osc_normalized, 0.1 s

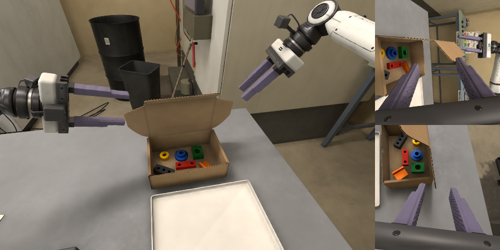R 633 -291 242, 17 55 -82, 97 -24 4, 46. L 570 89 262, 22 -91 -34, 9 -33 94, 70. Base. Head -10 40. Camera 154 -15 534, 76 -13 -64, -17 -98 0

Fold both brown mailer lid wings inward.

[0.000, 0.000, 0.000, 0.000, 0.000, 0.000, 0.27, 0.022, 0.019, -0.011, 0.140, -0.197, -0.094, -0.10, 0.000, 0.000, 0.000, 0.000, 0.000]
